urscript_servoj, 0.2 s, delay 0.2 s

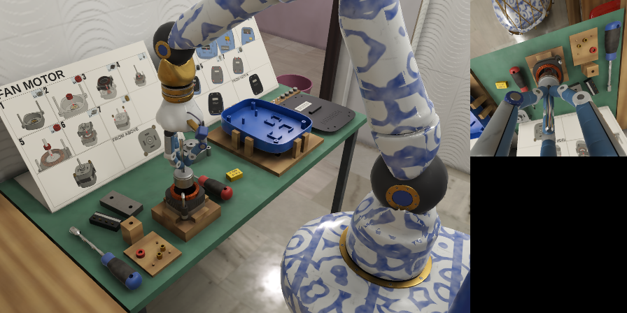R joints 1 19 0 108 0 53 -30, 486 -5 164, 0 0 -100, 87 49 0, 3, tips 0 -9 146, 9 4 147, -8 5 146. Torso joints 514. Base. Camera 81 585 682, 35 -73 -58, -90 -44 1
servoj([0.0179, 0.3349, 0.0065, 1.8787, 0.0010, 0.9264, -0.5211])
rq_move(249)
set_thumb([0.000, -0.009, 0.146])
set_index([0.009, 0.004, 0.147])
set_middle([-0.008, 0.005, 0.146])
set_torso([0.514])
set_base([0.000, 0.000, 0.0000])

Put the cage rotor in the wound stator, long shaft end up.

servoj([0.0157, 0.3464, 0.0066, 1.8893, 0.0009, 0.9041, -0.5157])
rq_move(255)
set_thumb([0.000, -0.003, 0.143])
set_index([0.000, -0.001, 0.141])
set_middle([0.001, 0.000, 0.141])
